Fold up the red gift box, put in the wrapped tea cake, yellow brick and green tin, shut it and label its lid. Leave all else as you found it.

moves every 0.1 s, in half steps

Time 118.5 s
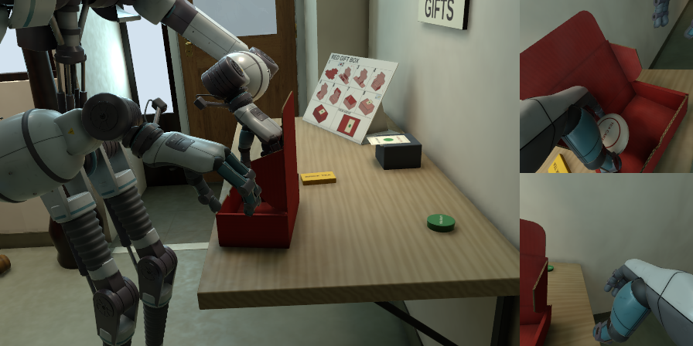C521 R479586439540591514578475443071t521512653i530603654m505603654e327574445 L496601513500600501416500554057t522494653i521390655m509444579e494558642

hold
hold
L500530498
L500558498
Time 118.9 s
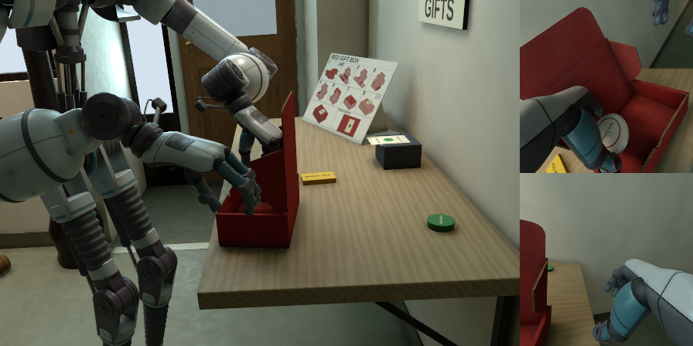C521 R479585439540591514578474443071t521512653i530603654m505603654e327574445 L496603513500600500416500554057t522494653i521390655m509444579e493559642

L500574500
L500570500e483516508
L500558502e487512504
L500544502e489510505
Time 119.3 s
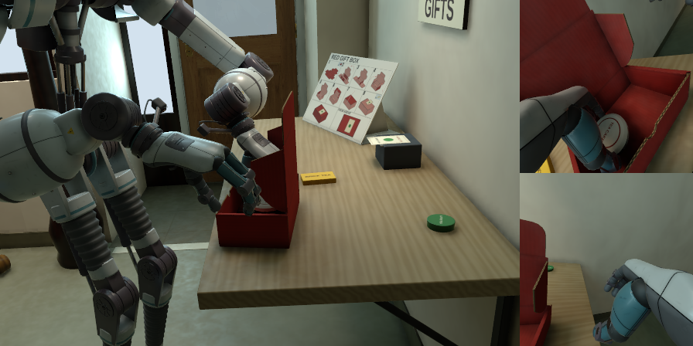C521 R479586439540591514578475443071t521512653i530603654m505603654e327574445 L496618513500600501416500554057t522494653i521390655m509444579e489562643

L500534500e490508503
L500530500t500489500i500511500e492506501
L500520500t500496500i500504500
Lt500501500i501500500
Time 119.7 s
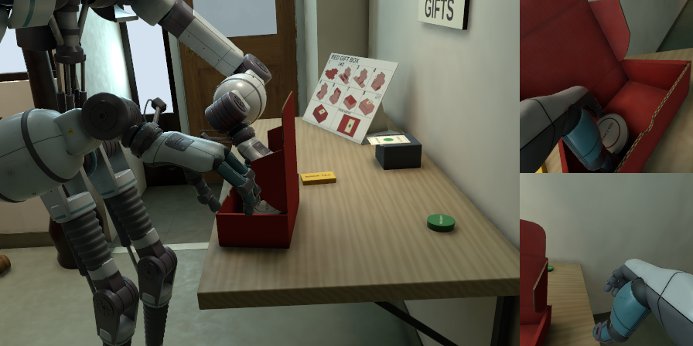C521 R479586439540591514578474443071t521512653i530603654m505603654e327574445 L496622513501600500416500554058t522495653i521390654m509444579e488564643

Li501499500
Lt500501500i500499500
Li500499500
Lt500503500i500496500
Lt500503500i500495500
Lt500503500
Li501496500
Lt500502500
hold
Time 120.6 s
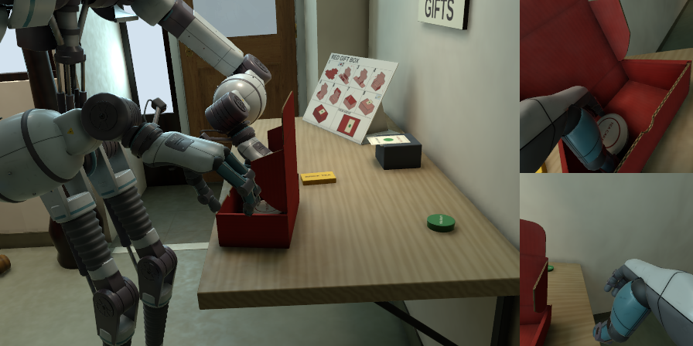C521 R479586439540591514578474443071t521512653i530603654m505603654e327574445 L496623513500600500416500554065t522500653i522384655m509444579e488564644

hold
hold
L500476500i500499501
L500446500
L500424498i500501500m500501504
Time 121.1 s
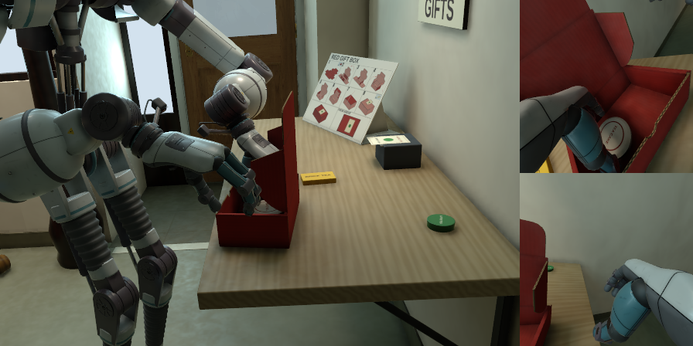C521 R479585439540591514578474443071t521512653i530603654m505603654e327574445 L496616513500600500416500554066t521500653i522383655m509444579e489563643

L498424500t500499500m500502508e523478493
L500426500m500502509e525476491
L494430503i500499500m500500510e523478495
L457456518502512500500t500497500i500503500e508486515
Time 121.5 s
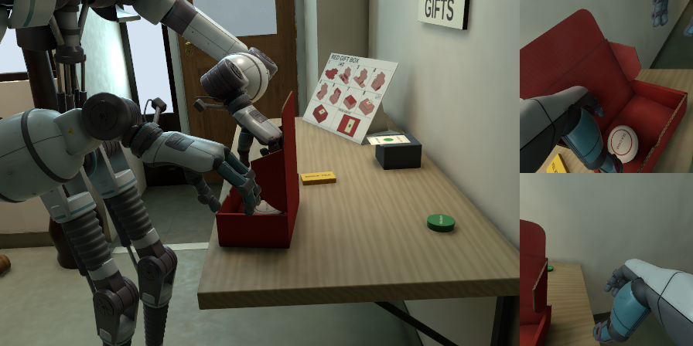C521 R479586439540591514578474443071t521512653i530603654m505603654e327574445 L495601513500600500416500554064t522499653i522384655m509446591e493559642

L422484538502526500500t500498500i500502500e494488544
L422502568500534500500t500493501i500506501m500500499e486472583
L449504592500536502500t500498500i499500500m500500501e486444617
L485508609500536502500t500497500i500502500m500500501e485416639
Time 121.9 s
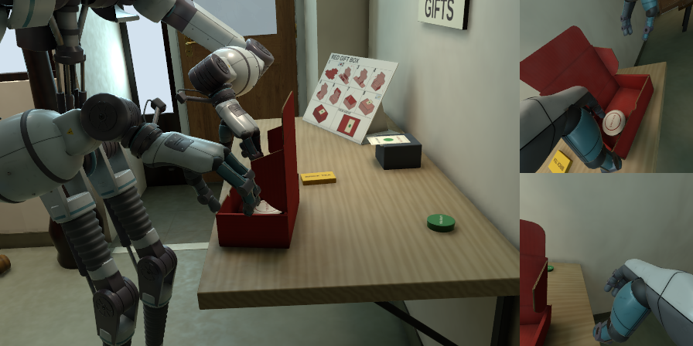C521 R479585439540591514578474443071t521512653i530603654m505603654e327574445 L481601528501600500431500573057t522495654i521388655m509446593e491553657

L513508613500534502500t500498499i500500499e482394643
L528512615500534502500i500502499e479380638
L542510607500534502500i500503500
L567512584499534504500t500496500m500500499
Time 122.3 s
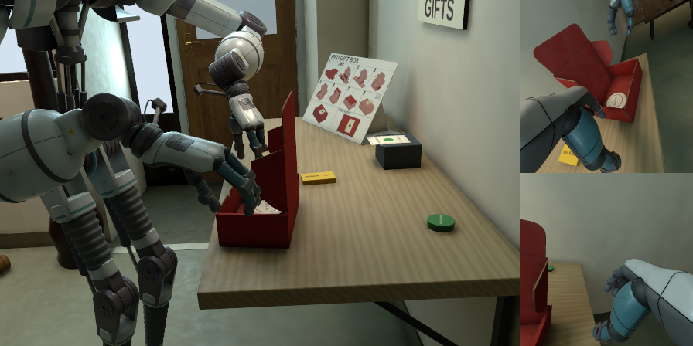C521 R479586439540591514578475443071t521512653i530603654m505603654e327574445 L486603547501600501448500585054t522492653i522390655m509445593e487531684

L595508556499534504500t500492500i500506500m500500497
L615506532500534502500t500498500i500502499m500501500
L623506519500532502500t500498500i500501500m500500501
L623506515500532502500t500502500i499500500
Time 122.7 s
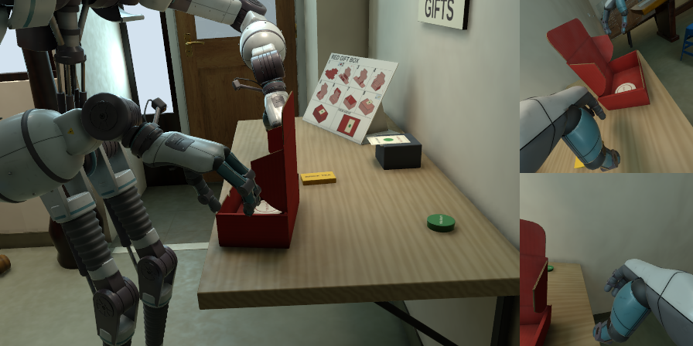C521 R479586439540591514578474443071t521512653i530603654m505603654e327574445 L510605556500600501473499596048t522488653i522394655m509446593e488516690

L621504517498530502500t499500500i500501500
L619504517498530500500t499496500i500505500m500500499
L611504516500528500500t499500500i500501500m500500501e530488470
L572502508500520500500m500500501
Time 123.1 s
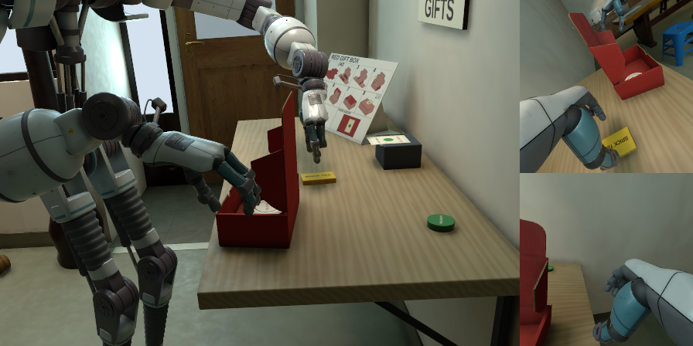C521 R479585439540591514578474443071t521512653i530603654m505603654e327574445 L533605560500600500493500600045t521487653i521397655m509446593e494512686

L528500502t500502500i500499500
hold
hold
hold
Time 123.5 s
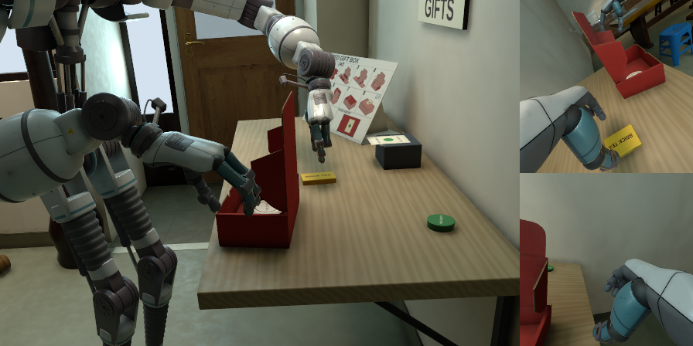C521 R479585439540591514578474443071t521512653i530603654m505603654e327574445 L534605560500600500495500600047t521488653i521396655m509445593e495512684

hold
L498534502
L496562501
L494572503
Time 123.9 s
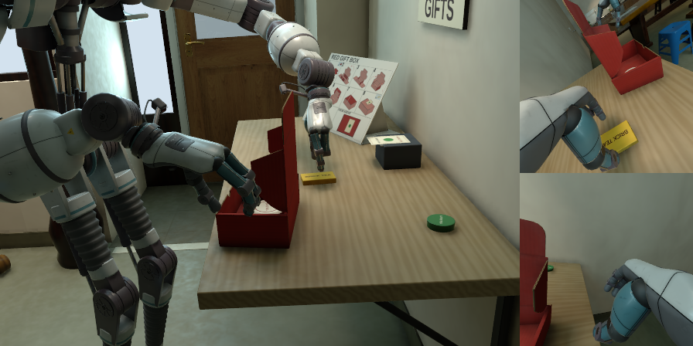C521 R479586439540591514578475443071t521512653i530603654m505603654e327574445 L533612560500600500495500600047t521488653i521396655m509445593e495515683

L498556500
L500550500
L500544500
L500528500
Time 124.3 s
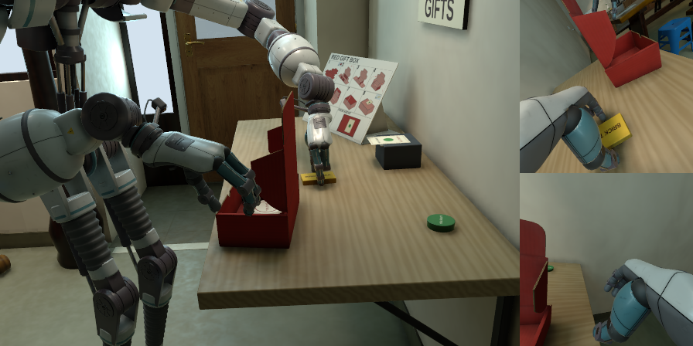C521 R479586439540591514578475443071t521512653i530603654m505603654e327574445 L533623560500600500495500600047t521488653i521396655m509445593e495520681

hold
hold
Lt500498500i500502500
Lt500494500i500505500
hold
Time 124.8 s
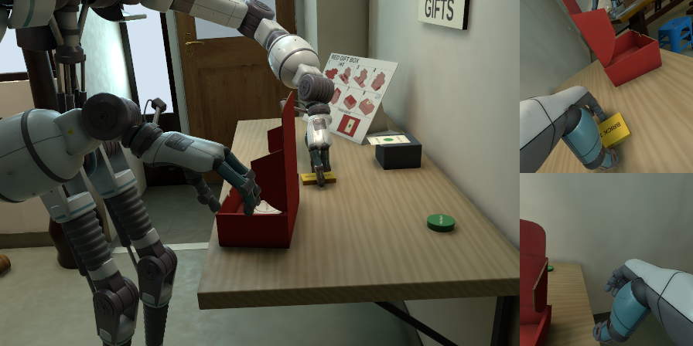C521 R479586439540591514578474443071t521512653i530603654m505603654e327574445 L533624560500600500495500600044t521486653i521397655m509445593e495520681

Lt500495500i500505500
Lt500496500i500505500
Lt500496500i500505500
Lt500496500i500505500
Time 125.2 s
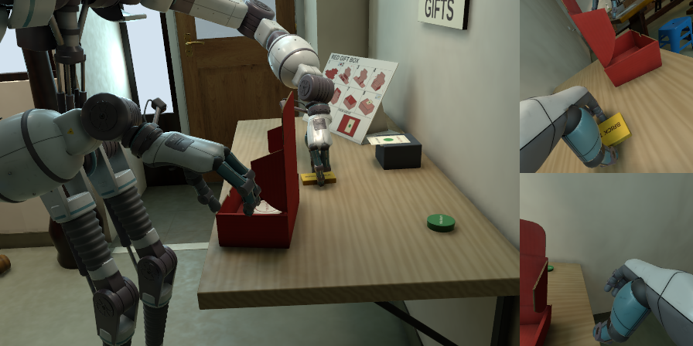C521 R479586439540591514578475443071t521512653i530603654m505603654e327574445 L533623560500600500495500600038t521481653i521401655m509445593e495520681

Li500505500
Lt500497500i501505500
Lt500497500i500505500
Lt500496500i500505500
Lt501500500i500501500m500500499
Lt501494499i501507499m500500498
Lt501488498i502513498m500501496
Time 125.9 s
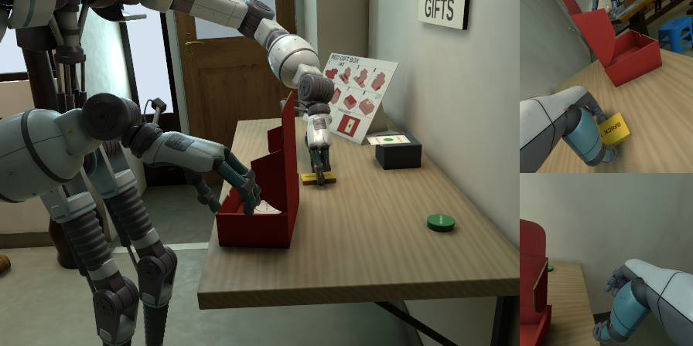C521 R479586439540591514578475443071t521512653i530603654m505603654e327574445 L533623560500600500495500600031t521477653i521405655m509445592e495520681

Lt501484497i502517497m500501496
Lm500500496
Lt501484498i502517498m500500496
Lm500500496
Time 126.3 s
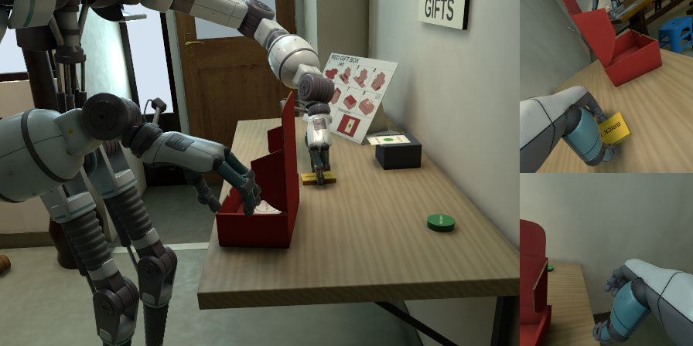C521 R479586439540591514578474443071t521512653i530603654m505603654e327574445 L533623560500600500495500600030t522476653i521406655m509446586e495520681

Lm500500496
L500496500
L500460500t500485497i502516497m500500496e503476508
L496420499
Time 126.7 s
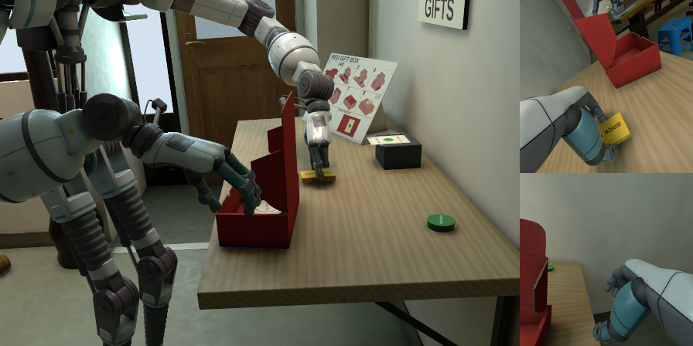C521 R480586439540591514578475443071t521512653i530603654m505603654e327574445 L533619560500600500495500600030t521476653i521407655m509446582e495519681

L485396494500496500500
L459408490500490500500t501486498i502514498m500499498
L428440480500482500500
L401472472502476500500m500498498
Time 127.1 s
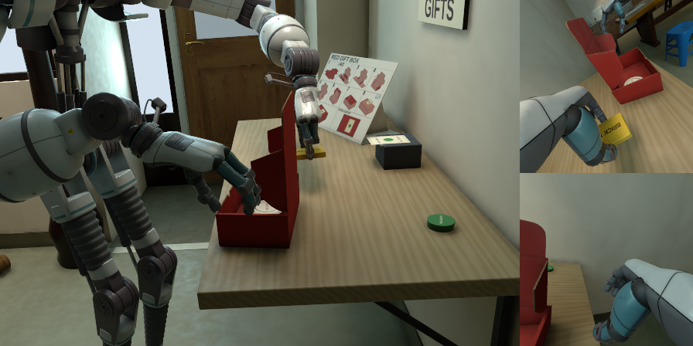C521 R479585439540591514578474443071t521512653i530603654m505603654e327574445 L523603557501600500486500599031t521477653i522407655m509445579e493512687

L383492468502472502500m500499499
L384494466500470502500
L383494468498470500500
L386496464500470500500
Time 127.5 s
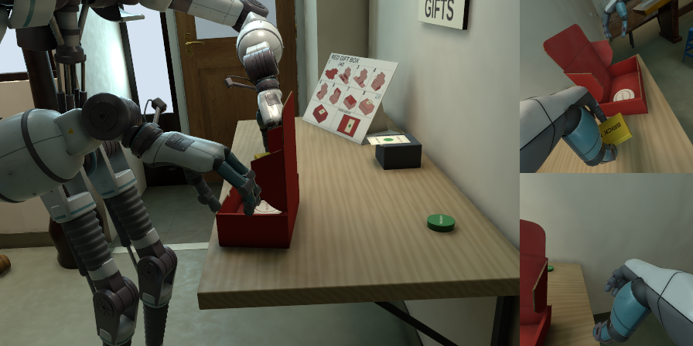C521 R479586439540591514578475443071t521512653i530603654m505603654e327574445 L499602550500600500465500594031t521477653i522407655m509444578e490518688

L395494453500468500500
L410496439500464500500e509590437
L434498422500462500500e515604407
L460500408500460498500e516612383
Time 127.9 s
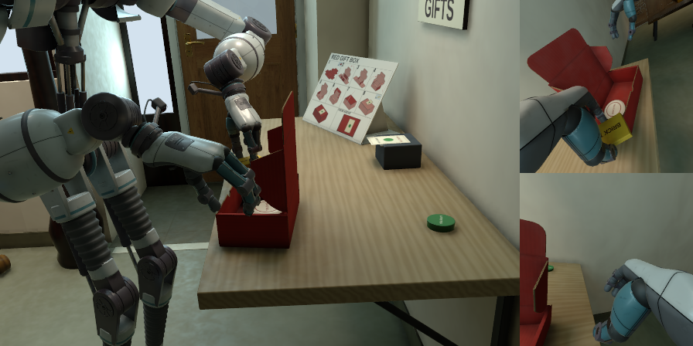C521 R479586439540591514578474443071t521512653i530603654m505603654e327574445 L483600537500600500443500582031t521477653i522407655m509444578e491535676

L476502400502458498500e513612366
L484502397502458498500e508606356
L494502396502458500500e503594351
L508502396502458500500e497580350
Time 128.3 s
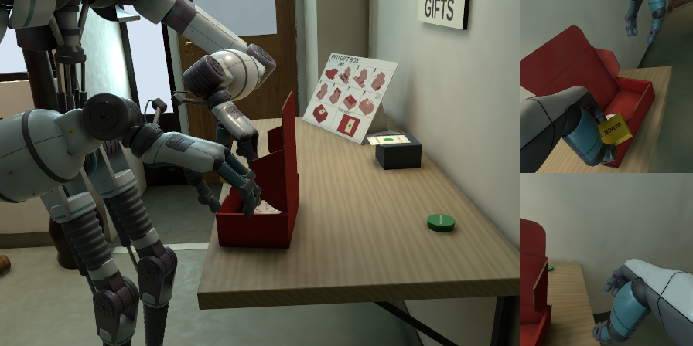C521 R479586439539591514578475443071t521512653i530603654m505603654e327574445 L481601517499600500421499561031t521477653i522407655m509444578e492556649

L525500392502460498500e497562350
L538502390502460498500e494548352
L546504389502458498500e490538353
L545500395500462498500e489526363
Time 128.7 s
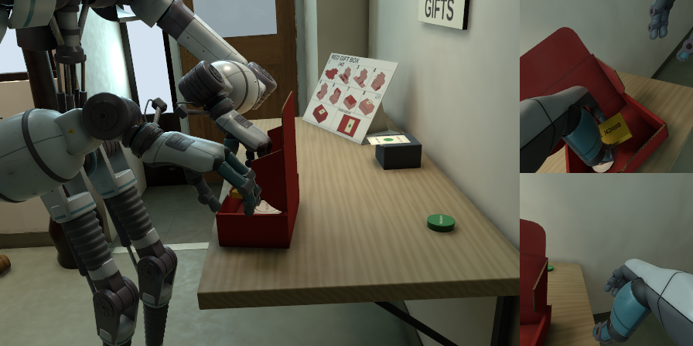C521 R479586439540591514578474443071t521512653i530603654m505603654e327574445 L488601495499600500406499535031t521477653i522407655m509444578e491567620

L530500431500476498500e492512410
L510502473
L502500498
L500500502500500498500
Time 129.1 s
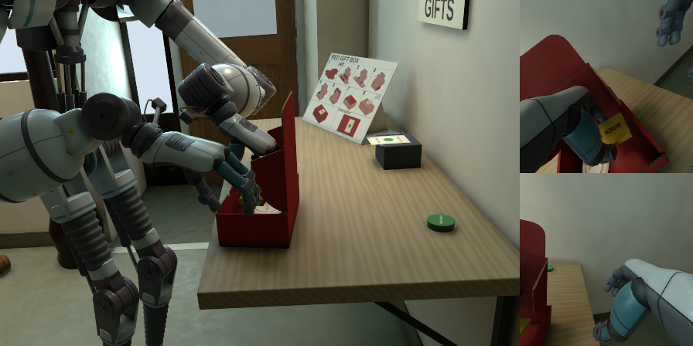C521 R479585439540591514578474443071t521512653i530603654m505603654e327574445 L491600489499600500404499529031t521477653i522407655m509444578e490569608

hold
Lt502486498
hold
hold
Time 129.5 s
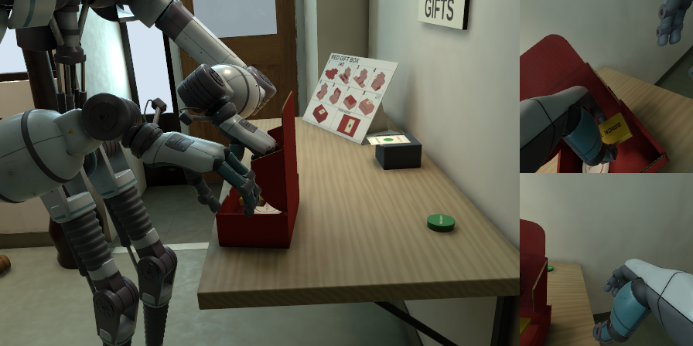C521 R479586439540591514578475443071t521512653i530603654m505603654e327574445 L491601489500600500404500528031t522477653i522407655m509444578e490569608

L503526496
L503556492
L501576492e481516507
L501574496e484514510
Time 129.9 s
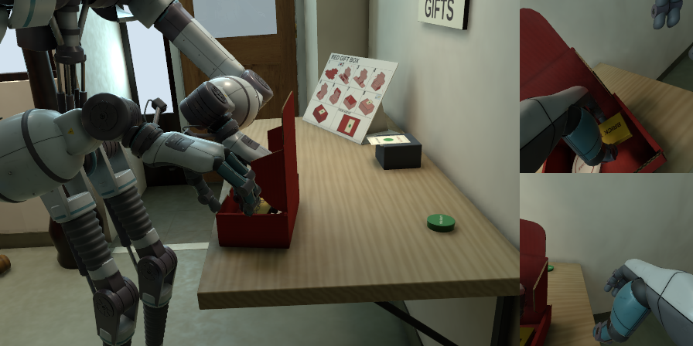C521 R479586439540591514578474443071t521512653i530603654m505603654e327574445 L491612488500600501404500528031t522477653i522407655m509444578e487571609

L502560500e486512510
L499550504e486512510
L500536500e489508507
L498532500t501489499i501510499e491506505
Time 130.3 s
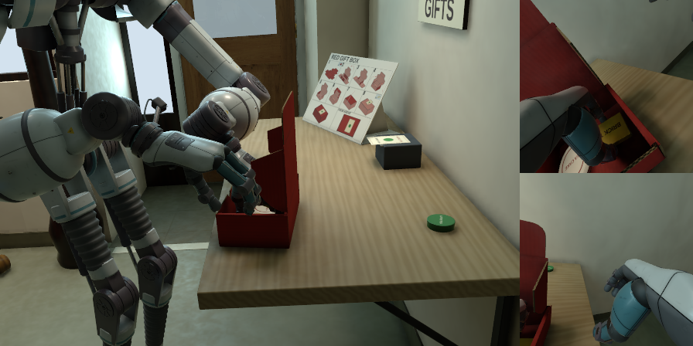C521 R479585439540591514578474443071t521512653i530603654m505603654e327574445 L491621488500600501404500528031t522477653i522407655m509444578e485573610

L498522500t500496500i500503500
Lt500501500i500499500
hold
Lt500501500i500499500
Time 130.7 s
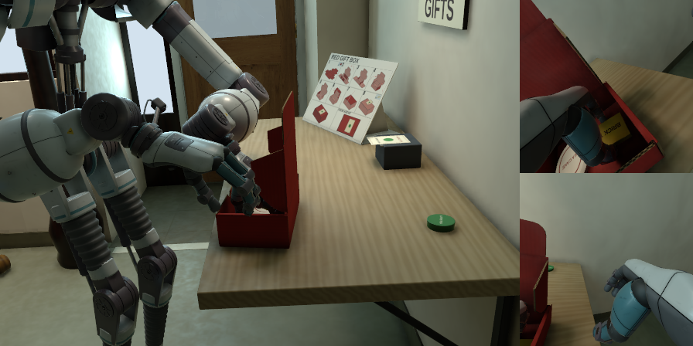C521 R479586439540591514578474443071t521512653i530603654m505603654e327574445 L491622488500600500404500528033t521478653i521406654m509444578e484574610

Lt500501500i500498500
Lt500503500i500496500
Lt500506500i500493500m500501504
Lm500502508
Lt500506500i500493501m500502509
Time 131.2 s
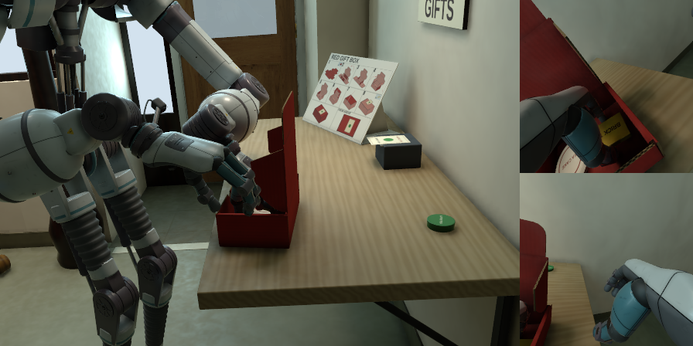C521 R479586439540591514578475443071t521512653i530603654m505603654e327574445 L491622488500600500404500528036t521481653i522404654m509446584e484574610

Lt500506500i500493501m500500508
Li500493501m500499506
Lt500501500i500493500
Lt500498500i500492500m500500502
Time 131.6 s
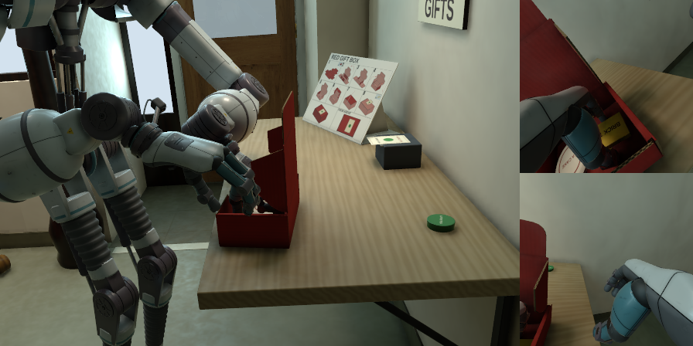C521 R479586439540591514578474443071t521512653i530603654m505603654e327574445 L491622488501600500404501528042t521486653i522402654m509445592e484574610

Lt500497500
Lm500500501
Li500499500
L504502501t500494500i500506500m500500499
L504468501t501489500i501511500m500501496
